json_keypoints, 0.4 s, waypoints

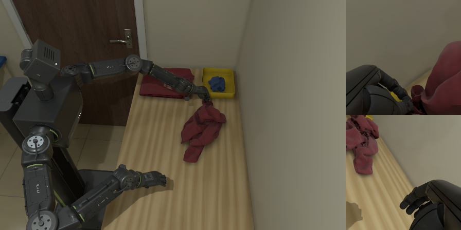R 515 -219 193, 13 7 -99, 86 49 14, 53, tips 13 7 104, 17 72 105, 4 72 105, -11 73 102, -23 74 92. L 751 393 99, 35 7 -93, -91 -20 -36, 0, tips 16 -43 102, 17 -52 106, 3 -36 102, -11 -39 102, -24 -41 92. Base. Camera 628 -743 1265, -4 65 -76, 100 7 1
{"right": {"points": [499.8, -227.6, 311.5, 484.0, -237.1, 187.6, 546.5, -201.9, 198.1], "thumb": [12.8, 6.8, 104.2], "index": [17.4, 71.7, 105.1], "middle": [3.7, 72.2, 105.0], "ring": [-10.8, 72.9, 101.9], "little": [-23.3, 74.3, 91.5]}, "left": {"points": [709.3, 384.3, 210.7, 742.1, 391.1, 95.0, 760.3, 395.1, 102.2], "thumb": [16.4, -42.5, 102.2], "index": [17.0, -52.2, 106.2], "middle": [3.2, -35.9, 101.8], "ring": [-10.7, -39.0, 101.8], "little": [-23.5, -41.0, 92.1]}, "base": [0.0, 0.0, 0.000]}

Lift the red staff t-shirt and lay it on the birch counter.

{"right": {"points": [499.8, -227.4, 311.7, 484.0, -236.9, 187.7, 546.4, -201.8, 198.1], "thumb": [12.9, 6.6, 104.2], "index": [17.9, 71.4, 105.1], "middle": [3.6, 72.4, 105.0], "ring": [-10.8, 72.8, 101.9], "little": [-23.3, 74.8, 91.5]}, "left": {"points": [710.7, 389.2, 203.6, 742.5, 395.3, 87.6, 760.9, 399.0, 94.6], "thumb": [19.7, -74.6, 77.6], "index": [16.5, -24.9, 93.1], "middle": [4.4, -31.7, 98.5], "little": [-23.5, -40.9, 92.1]}}
